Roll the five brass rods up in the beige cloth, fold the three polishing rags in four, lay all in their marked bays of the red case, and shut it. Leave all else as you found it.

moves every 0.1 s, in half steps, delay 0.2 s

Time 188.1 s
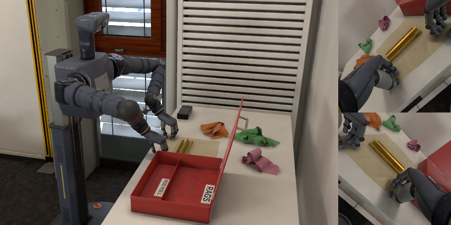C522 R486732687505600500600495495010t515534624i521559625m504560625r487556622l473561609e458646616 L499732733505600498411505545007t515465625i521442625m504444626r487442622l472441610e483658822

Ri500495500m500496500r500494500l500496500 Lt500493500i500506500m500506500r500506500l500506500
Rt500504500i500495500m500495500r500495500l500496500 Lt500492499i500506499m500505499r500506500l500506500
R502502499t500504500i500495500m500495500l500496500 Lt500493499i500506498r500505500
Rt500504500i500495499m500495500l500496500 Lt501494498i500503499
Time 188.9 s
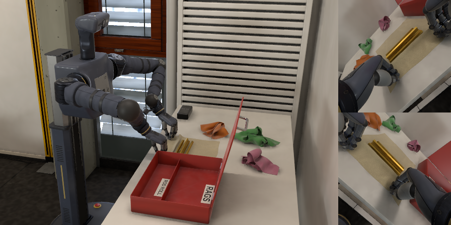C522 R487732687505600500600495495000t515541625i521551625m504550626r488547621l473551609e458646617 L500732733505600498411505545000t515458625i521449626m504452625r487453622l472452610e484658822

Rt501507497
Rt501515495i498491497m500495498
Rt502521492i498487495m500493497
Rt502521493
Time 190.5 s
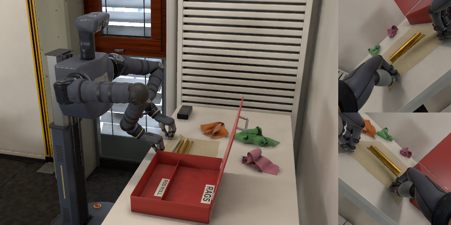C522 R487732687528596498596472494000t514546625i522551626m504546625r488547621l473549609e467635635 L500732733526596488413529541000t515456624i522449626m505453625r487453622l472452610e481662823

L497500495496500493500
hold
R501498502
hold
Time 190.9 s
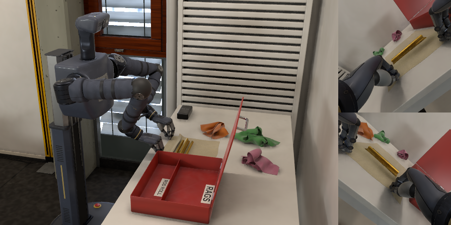C522 R487732687533594497594467492000t514546625i522551626m504546625r488547621l473549609e469632645 L499731733534593484416538539000t515456624i522449626m505453625r487453622l472452610e479665823

L500500500
hold
hold
R511496499t502514495i498490496m500499498r500503501l499503501 L511496496t502487495i498507497m500501499r500497500l499497500
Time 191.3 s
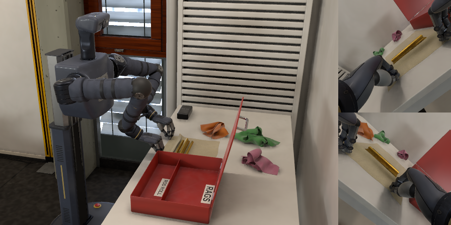C522 R487731687533594497594467492000t514546625i522551626m504546625r488547621l473549609e469632645 L499731733534593484416538539000t515456624i522449626m505453625r487453622l472452610e479665823

R522490499t501495500i500508501m500508499r499513502l497512502e496490481 L520492491t501504499i500493501m499488501r499489501l498486502
R529488498t501477501i499523500m499530503r498529501l498525502e494494473 L524488489t500523501i501477501m499471503r498472501l499473501
R528490496t501472501i500524500m499534503r499533501l501531499e494498473 L524488489t501525500i501473500m500467502r499471500l501472500
R515494498t499471500i499517499m500524500r501522499 L514494492t500525500i499477499m500479499r501479499
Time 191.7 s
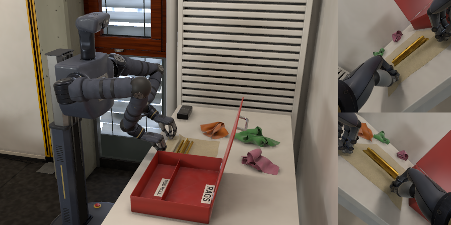C522 R490730687533595497594467493000t515546624i522555627m504550624r487554623l471556611e468631644 L502730732534593484416538538000t514458624i521448626m504448625r487447622l470444611e480665823

Ri499511499m501511498r502509498 L503498498i499488498m500491497r502490498
Ri499506499 Li499495499l501496499
Lt500505500
R500500500 Lt500505500
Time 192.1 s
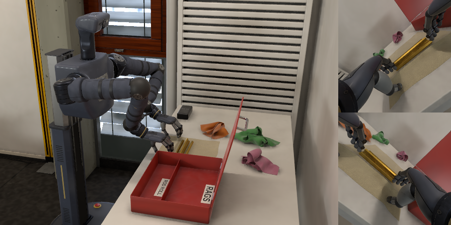C522 R493729686533594497594467493049t515515625i521578626m504580626r488581622l472583609e467631640 L505729730534593484416538539047t515483624i521422626m504421625r487421622l472420610e481664822

Rt500498500i500502500m500501500r500502500l500502500 Lt500507500i500497500m500498500r500497500l500497500
R500496500 L500498500t500508500l500497500
R500492500t500497500e497502486 L500494500501500502500t500508500
R500494500500500504500t500499500e495498480 L500494500503500505500
R499496498500498512500e492492474 L500496500505502509500t500502500
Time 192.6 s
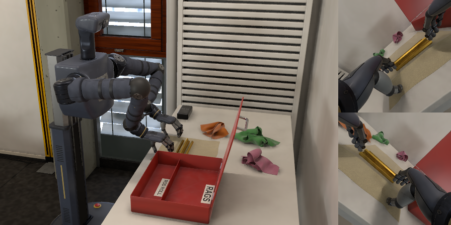C522 R493729686533594497594467492054t515513625i521582626m504582626r488582621l472585609e467630640 L505729730534593484416538539053t515487624i521418625m504419625r488418621l472416610e481664822

R497498499500498521500e488494463 L498498501507502517500t500498500
R493502500501498527500e485498458 L496502505511502524500t500497500
R490506499502498529500e484502456 L494504506513502527500
R490508499502496529500e484506461 L491506505512504525500t500498500
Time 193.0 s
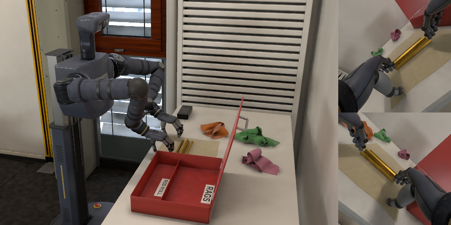C522 R492728686524597497597476493056t515511625i521582626m504582626r488583621l472585609e466630634 L504728731527596488413530540059t515492624i521418625m504418625r488417621l472415610e482661822

R495508499503498526500e487510468 L495506503511504524500
R498508501501498522500e490516474 L498508501509502520500
R498508501501498513500e493520479 L500508500505500513500
R500510500e495524482 L500510500
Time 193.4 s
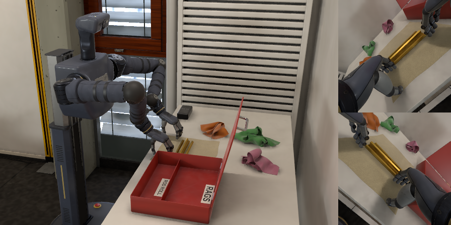C522 R490730686503600499600497495056t515511625i521582626m504582626r488583621l472585609e462631626 L502730732508600496411508544056t515489624i521418625m504418625r488417621l472415610e484657822

R500508500e497522490 L498508501
R499506498e496520489 L498506501
R500504500
L500502500
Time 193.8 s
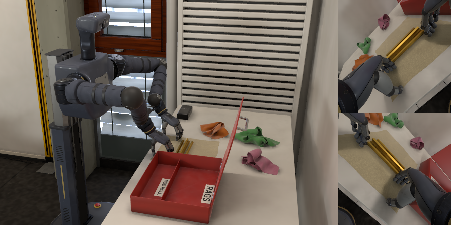C522 R489732686497600500600503496056t515511625i521582626m504582626r488583621l472585609e461635622 L502732732502600499411502545056t515489624i521418625m504418625r488417621l472415610e485657821

Rm499501500
Lt500500501
Rt500504500i500496500m500497500r500496500l500495500 Lt500495501i500504500m500504501r500504500l500503500
Ri500498500m500499500r500494500l500493500 Lt500496500i500502500m500501500r500506500l500506500
R499502498t501511499i500495500m500497500r500494500 Lt501489499i500505500m500502500
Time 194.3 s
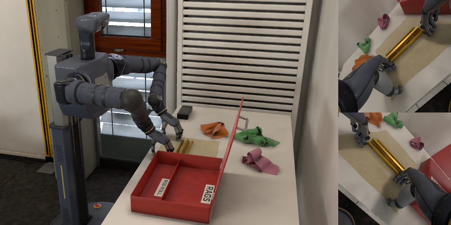C522 R490732686498600500600502496055t515511625i521582626m504582625r488583621l472585609e461637621 L502732732502600499411502545056t515489624i521418625m504418625r488417621l472415610e485657821

Rt501518497i500491499m500495499r500495500l500496500 Lt501481497i500509499m500504499r500505500l500504500
Rt501521496i500488498m500493499l500497500 Lt502478496i500512498m500506499l500503500
Rt499494501i500499500m500499500r500502500l500502500 Lt501484497i500510499m500507499r500505500l500505500
Rt499487502 Lt500495500m500506500r500506500l500507500
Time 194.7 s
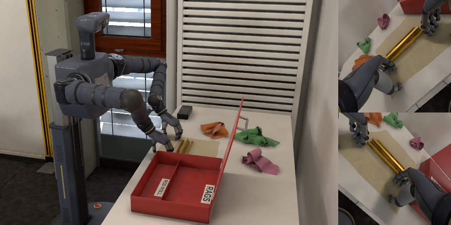C522 R490732686498600500600502496037t516526623i521577625m504577625r488576621l472578609e461637621 L502732732502600499411502545036t516475623i521426625m504422625r488424621l472422610e485657821

Lt499502501r500507500l500507500
Ri501504501 Lt499505502i500500501m500503501r500506500l500506500
Ri501504500 Lm500503500r500505500l500505500
Lt499504501m500502500r500504500
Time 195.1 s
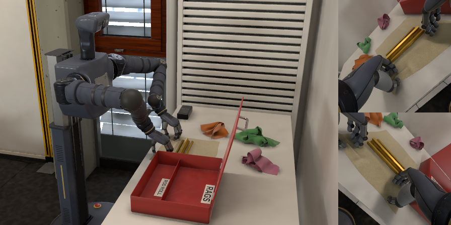C522 R489732686498600500600502496045t515517624i521576625m504577625r488578621l472580609e461637621 L502732732502600499411502545021t516467622i521433624m504429625r488431621l472429610e485657821

Lm500502500r500503500l500503500
Lt500503501
hold
Ri500501501 Lr500501500
L502502499
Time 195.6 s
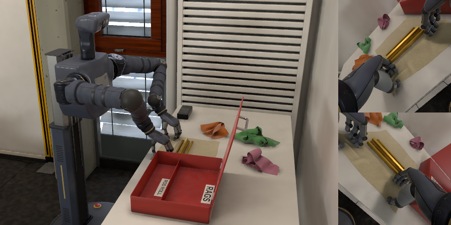C522 R489732686498600500600502496047t515516624i521579625m504578625r488578621l472580609e461637621 L502732732502600499411502545024t515471624i521432625m504432625r488436621l472434610e485657821

hold
Ll501501500
hold
Ri499501500
Lt500501500
Rt500505500i500495499m500496500r500495500l500495500 Lt500502500l500499500
Lt500504500i500498500m500498500r500496501l499495500
Rt500501500i500499500m500501500r500494500l500495500 Lt500507501i500496500m500496500r500491500l500491500
Rt501506499i500497500m500499500r500495500l500496500 Lt500507501i500495500m500495500r500490500l500491500
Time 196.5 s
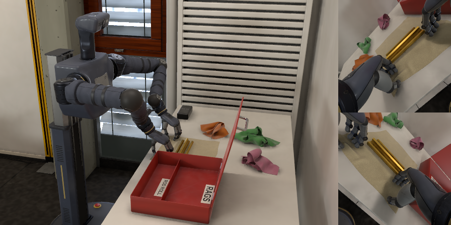C522 R489732686498600500600502496043t515518624i521577625m504576625r488576621l472578609e461637621 L502732732502600499411502545025t515472624i521432625m504432625r488437621l473435610e485657821

Rt501513497i500493499m500497499 Lt500507501
Rt502521495i500488498m500494499l500497500 Lt500507501
Rt501518496i500489498m500494499r500498500l500497500 Lt500506501
Rt499490502i500502501m500501501r500503500l500503500 Lt500506501
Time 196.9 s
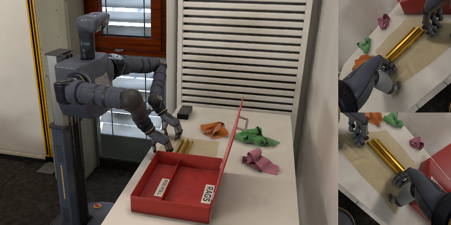C522 R490732686498600500600502495030t516528623i521573625m504573624r488570621l472573609e461637621 L502732732502600499410502545034t515476624i521428625m504427625r488427621l473426610e485657820

hold
Lt500505500
Rt500493501i500506500 Lt500504500
Ri500505500 L501504502
